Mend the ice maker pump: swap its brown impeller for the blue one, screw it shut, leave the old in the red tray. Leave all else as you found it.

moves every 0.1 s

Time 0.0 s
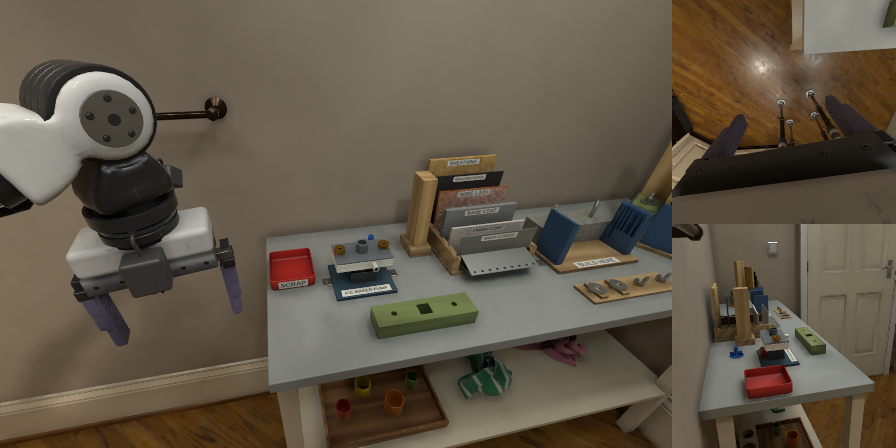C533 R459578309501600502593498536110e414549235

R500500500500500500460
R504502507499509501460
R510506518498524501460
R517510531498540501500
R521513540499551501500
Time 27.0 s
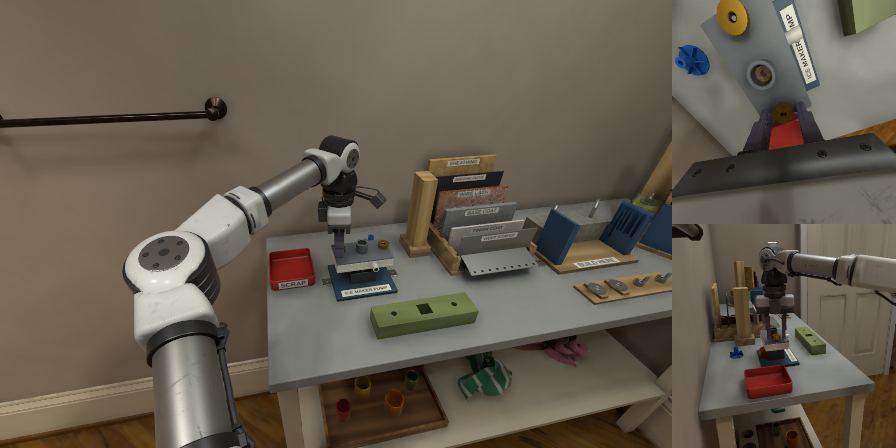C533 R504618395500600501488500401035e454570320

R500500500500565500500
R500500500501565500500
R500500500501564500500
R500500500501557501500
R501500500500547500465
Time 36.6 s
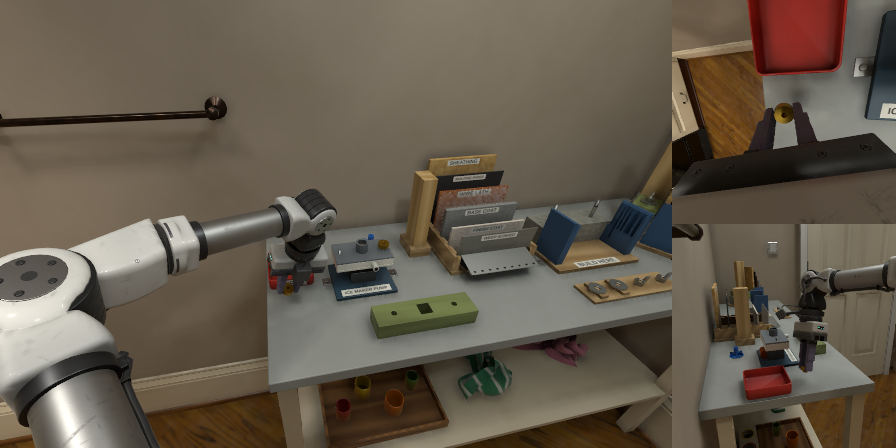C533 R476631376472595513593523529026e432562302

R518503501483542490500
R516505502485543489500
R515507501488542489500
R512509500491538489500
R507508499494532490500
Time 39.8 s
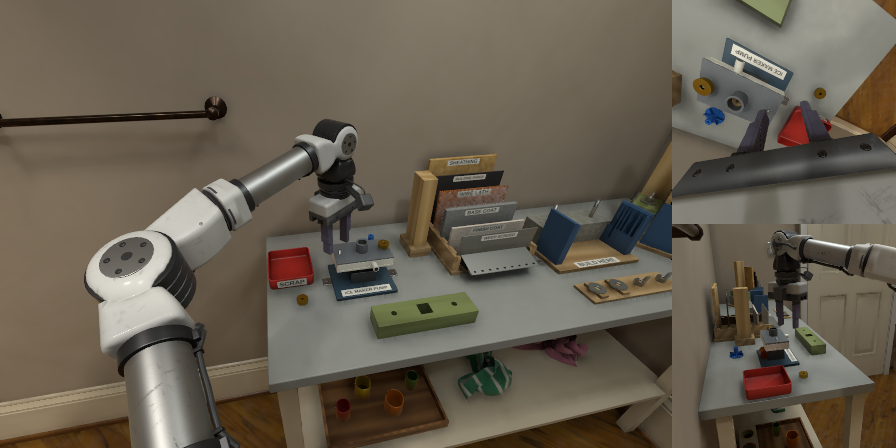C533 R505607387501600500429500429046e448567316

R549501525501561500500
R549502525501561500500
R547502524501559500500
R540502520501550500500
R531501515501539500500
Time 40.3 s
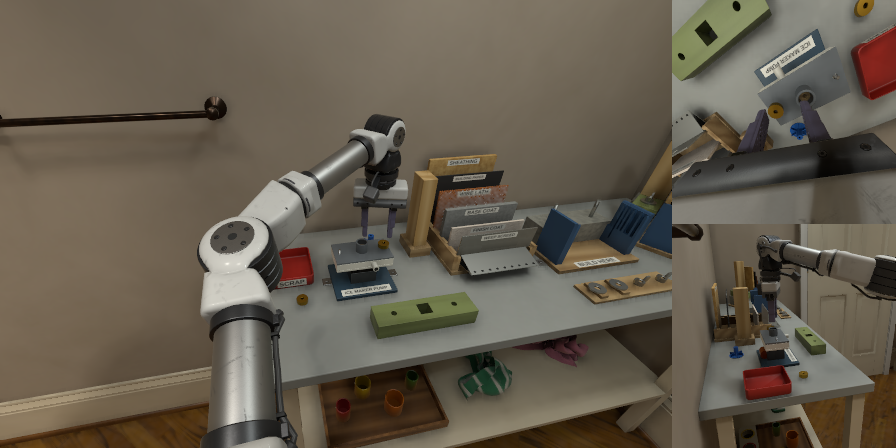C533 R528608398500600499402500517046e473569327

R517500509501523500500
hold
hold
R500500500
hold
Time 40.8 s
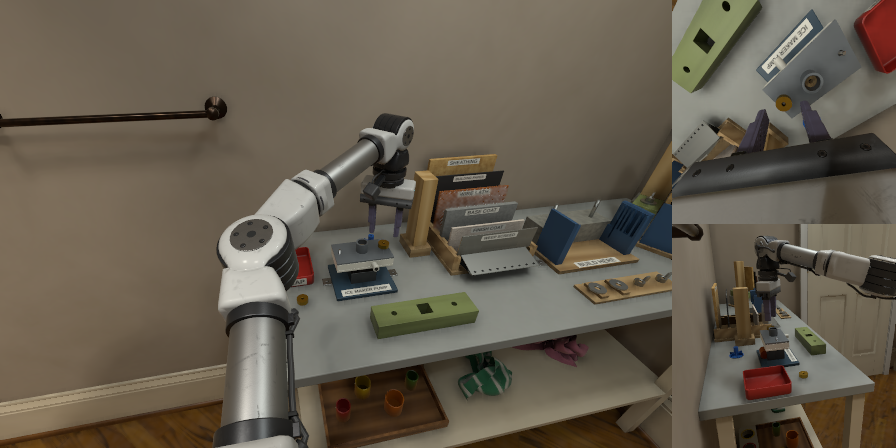C533 R531608400500600500405500531046e479569329

R501505500500502500495
R500514501500507500500
R500520502500509500500
R500520502500507500500
R501516501
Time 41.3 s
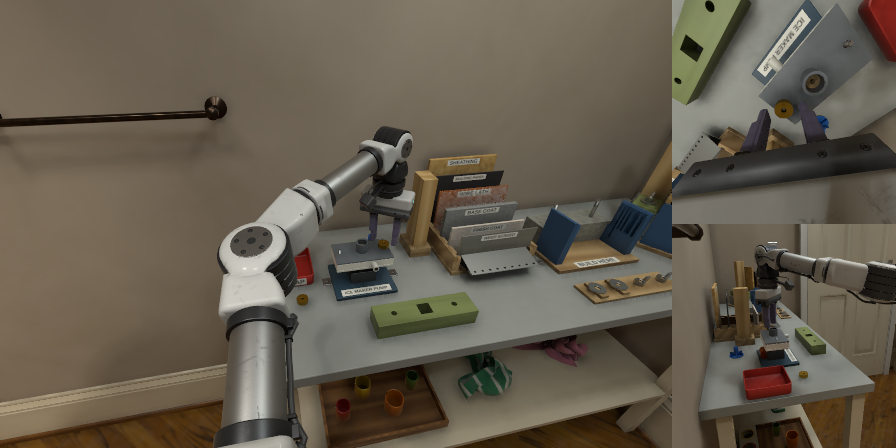C533 R531615400500600500408500540041e478572329

R500512500
R500508500
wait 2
R500499500500500500460
hold
R500500500
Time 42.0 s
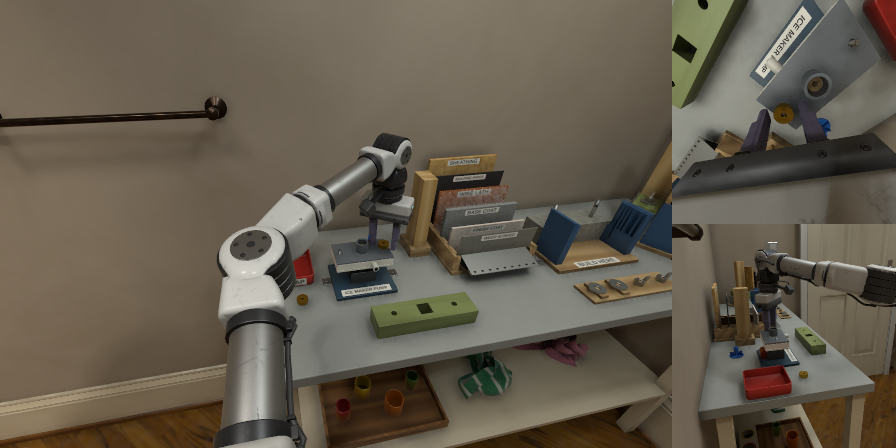C533 R531618400500600500408500540041e477574329

hold
hold
hold
hold
hold
R499500500500488500500
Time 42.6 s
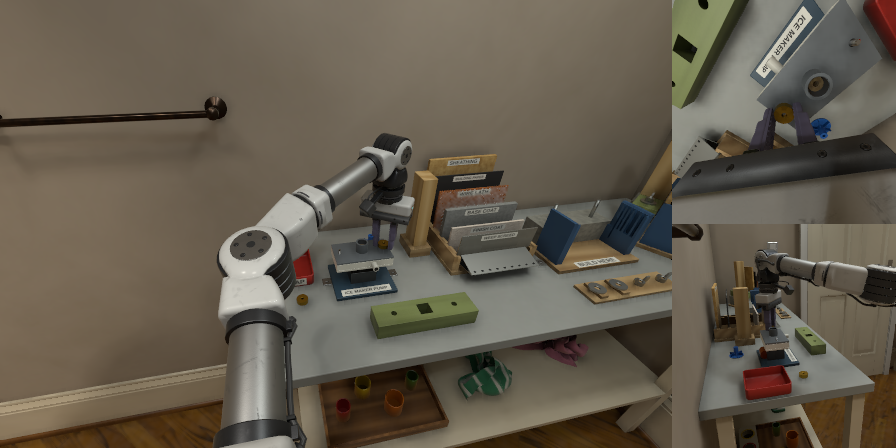C533 R531618400500600500408500540026e477574329

R499500500500474500500
R499499500500457500500
R499499500499445500500
R499498500499438500500
R499498500499436500500
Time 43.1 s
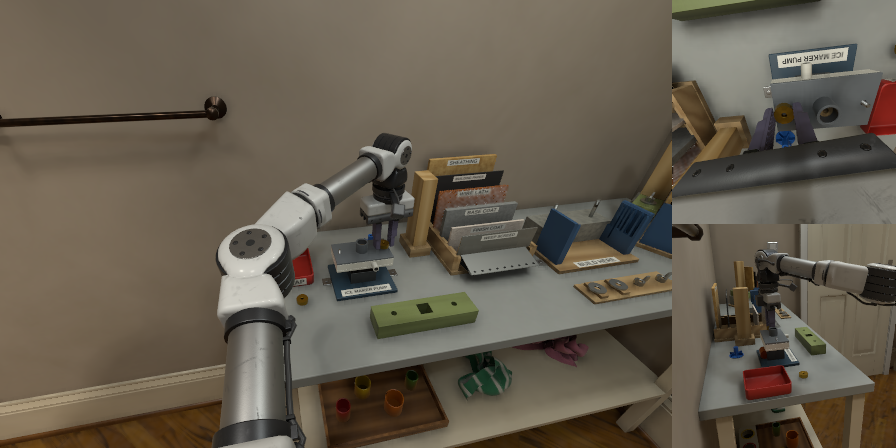C533 R531618400500600500409500458026e477573329

R499498500499436500500
R498497500499436500500
R498497500499436501500e501499500
R498497500499436501500
R498497500499436501500
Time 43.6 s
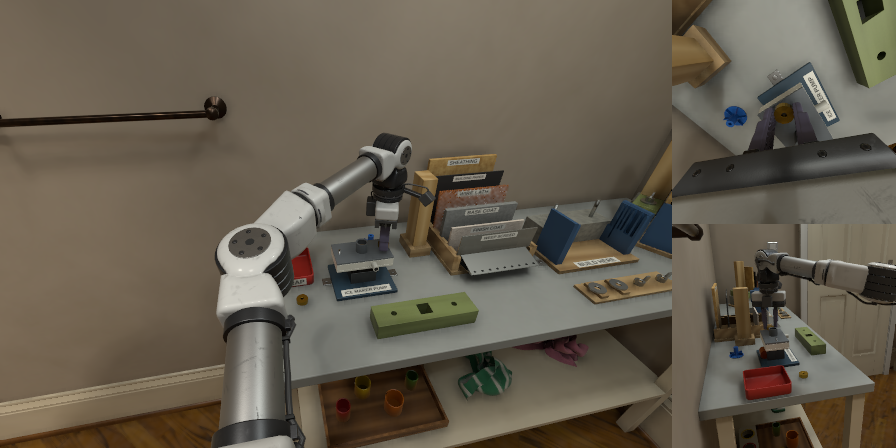C533 R531618400500600500495500400026e477572329

R498497500499436501500
R498497500499436500500
R498497500499436500500
R498497500499436500500
R498497499498436500500
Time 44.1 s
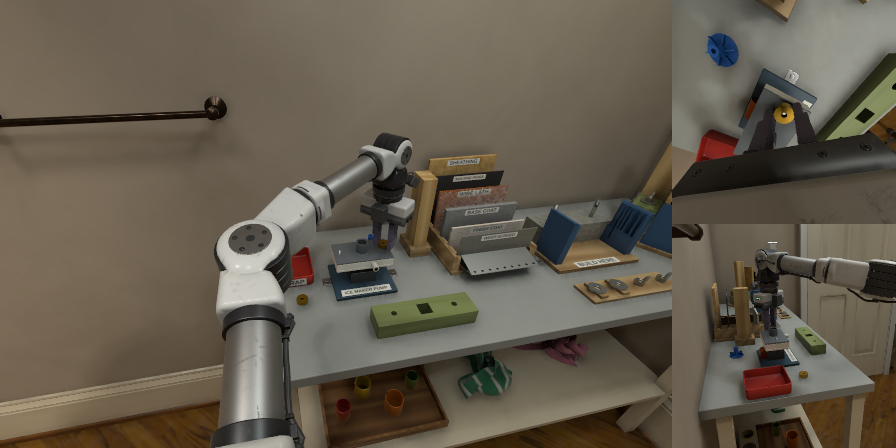C533 R531618400500600501586500450026e477571329

R498497499498436500500
R498497499499436500500
R498497499499436500500
R498497499499436500500
R498497499499436500500
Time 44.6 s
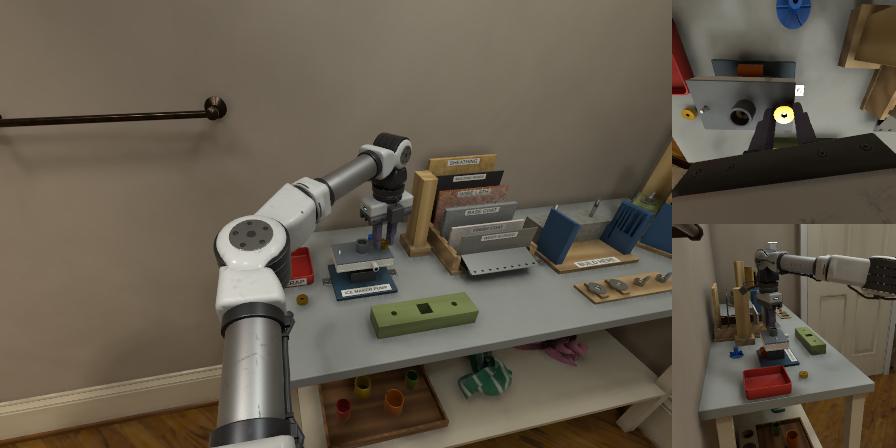C533 R531618400500600500584499554026e477569328

R498497499499436501500e501498500
R498497499499437501500
R499497500499437500500
R499497500499436500500
R499497500499438500500
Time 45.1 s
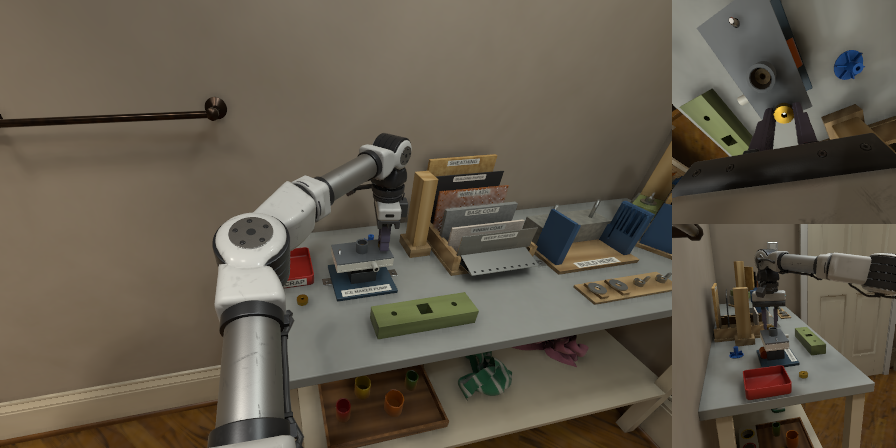C533 R531618400500600501492499600026e477568328

R499497500499448500500
R499497500499461500500
R499497500499478500500
hold
hold
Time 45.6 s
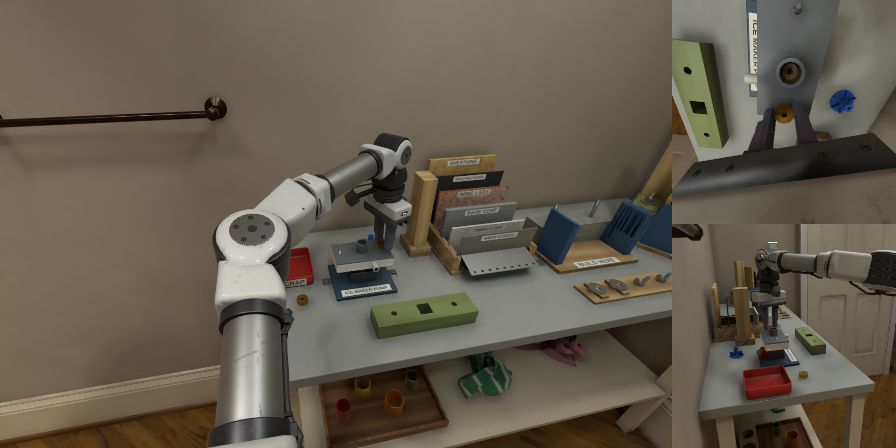C533 R531618400500600500448500586026e477566328

hold
R499499500499499500510
R499500500499502500509
R499501500500518500500
R500501500500536500500
R500501500500552500500
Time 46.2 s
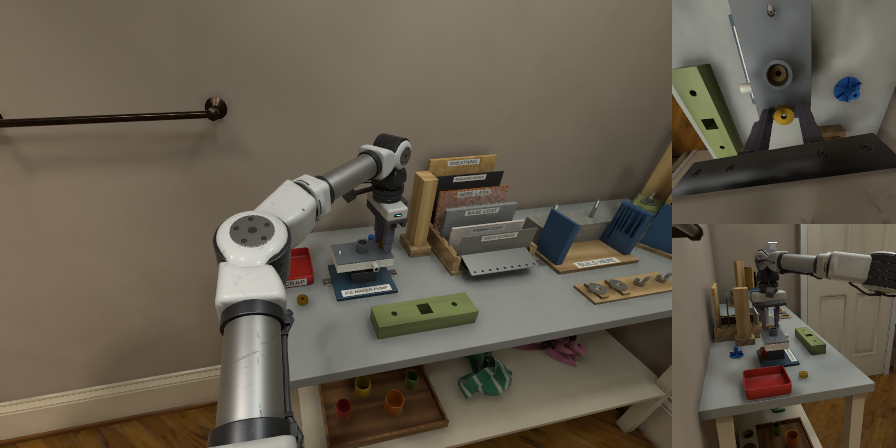C533 R530618400500600500477500597035e477567328

R500500500500560500500
R500500500501564500500
R500499500501565500500
R500500500501565500500
R501500500500565499500
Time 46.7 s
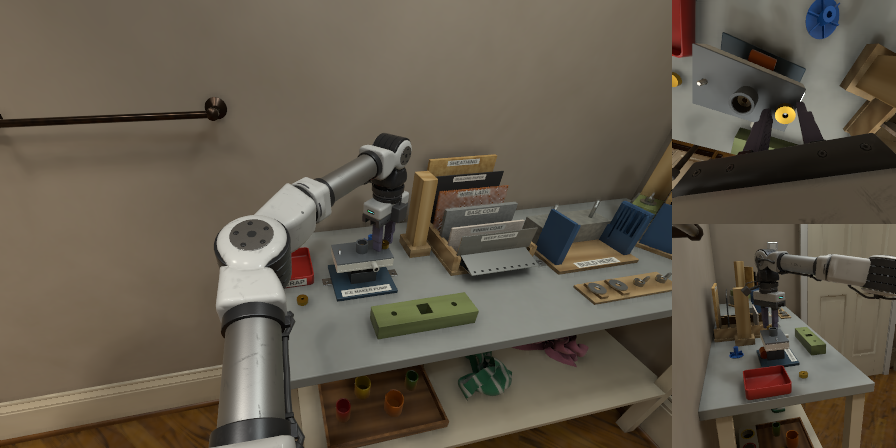C533 R531618400500600500577500564035e477569328

R501500500500565499500
R500500500501565500500
R500500500501565500500
R500500499501565500500
R500500500501565500500
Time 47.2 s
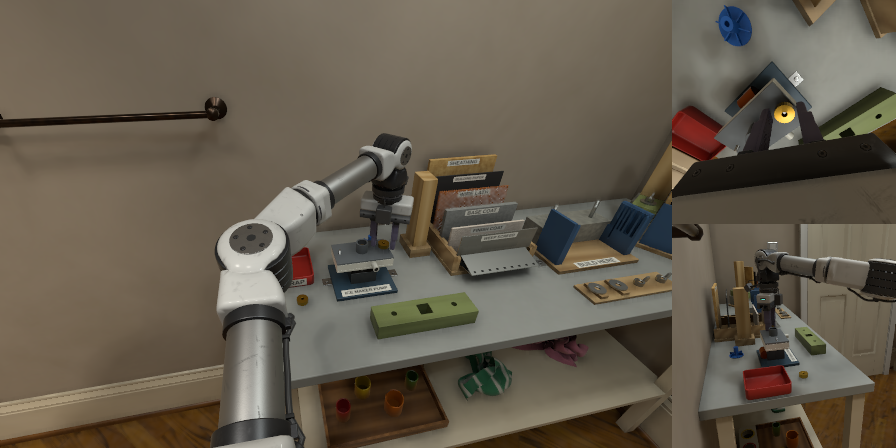C533 R531618400500600500591500459035e477571329

R500500500501565500500
R500500500500565500500
R501500500500565500500
R500500500500565500500
R500500500501565499500
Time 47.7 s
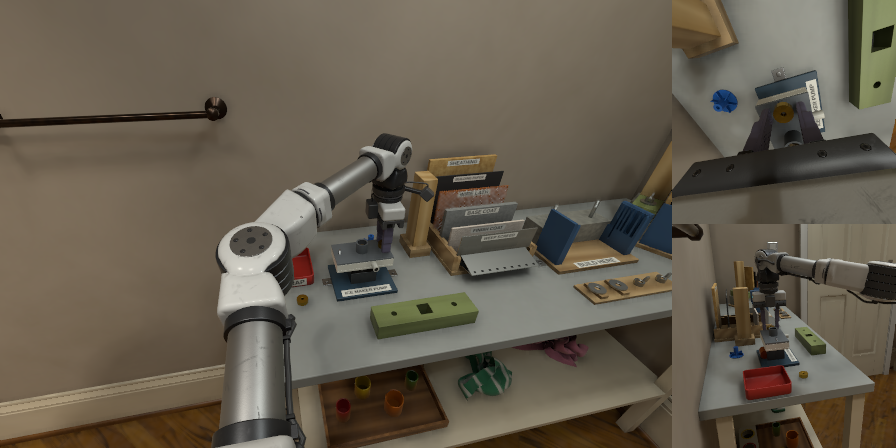C533 R531618400500600500503500400035e477572329

R500500500501565499500
R500500500501565500500
R500500500501565500500
R500500499500564500500
R500500500500558500500
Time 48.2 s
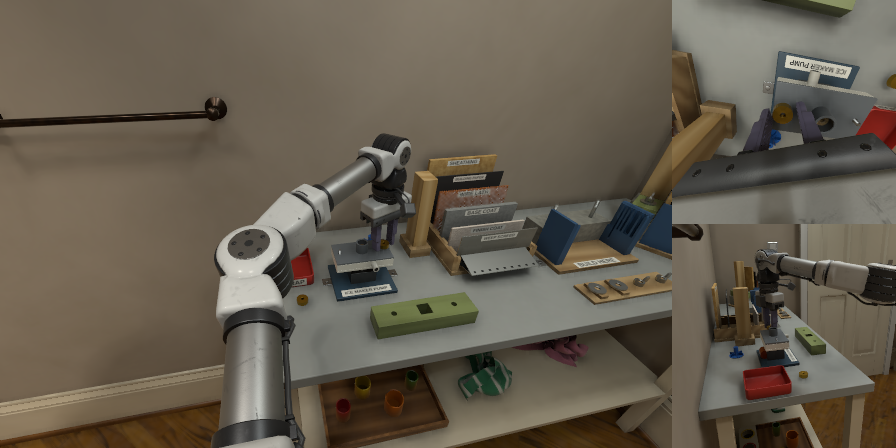C533 R531618400500600500412500453035e477573329

R501500500501549500465
R500500500501530500500
R500500500500509500500
R500499500499485500500
R500499500499467501500
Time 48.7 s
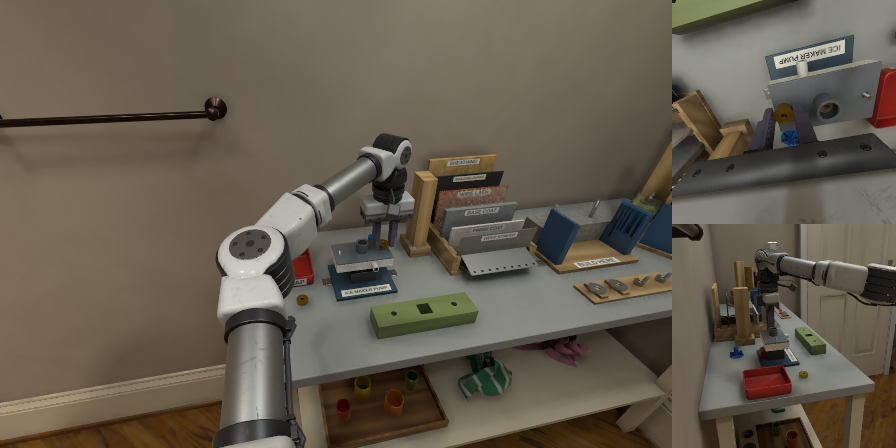C533 R531618400501600500404500473026e477573329

R499499500500451501500
R499498500500441501500
R499498500499436500500
R499497500499435500500e500501500
R499497500499435500500
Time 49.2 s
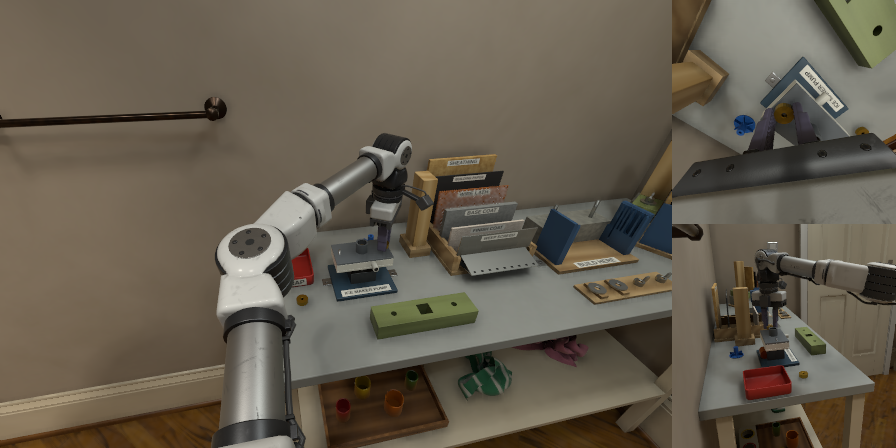C533 R531618400500600500473500404026e477573329

R499497499499435501500
R499497499499435500500
R499496499499435500500
R499496499498435500500
R499496499498434500500
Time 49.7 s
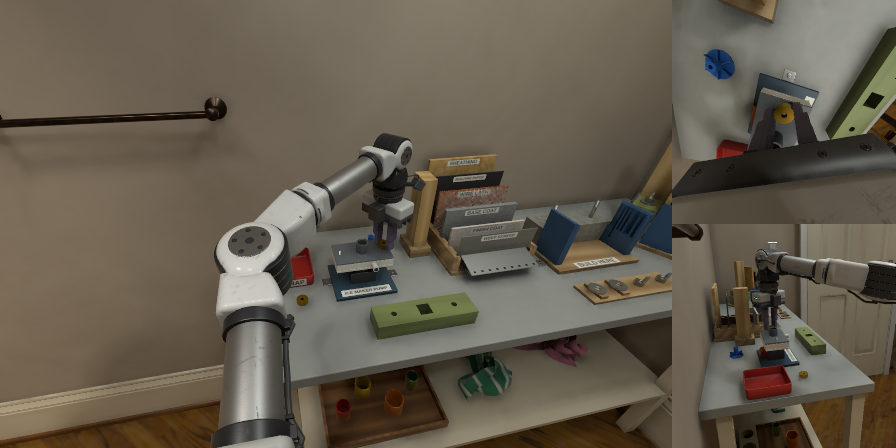C533 R531618400500600501575500434026e477572329

R499497499498434500500
R499497499499435500500
R499497499499435500500
R499497499499435500500
R499497499499435500500
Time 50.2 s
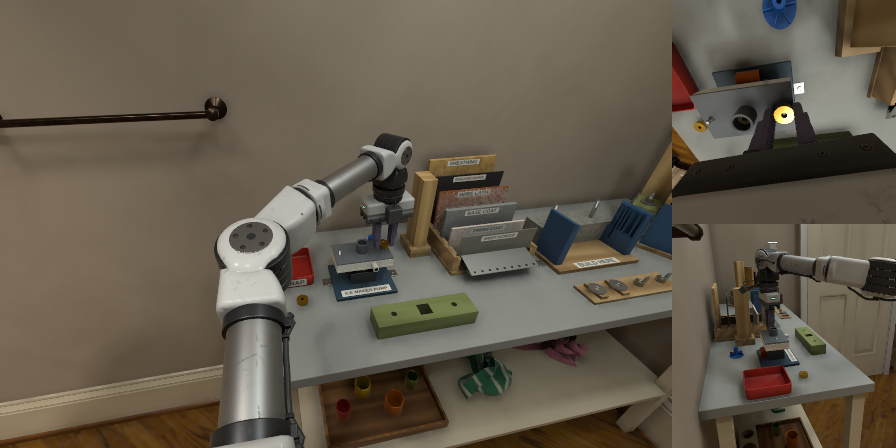C533 R531618400500600501592500539026e477570329

R500497499499435500500
R500497499499435500500
R500497499499435500500
R500497499499435500500
R500497499499436500500
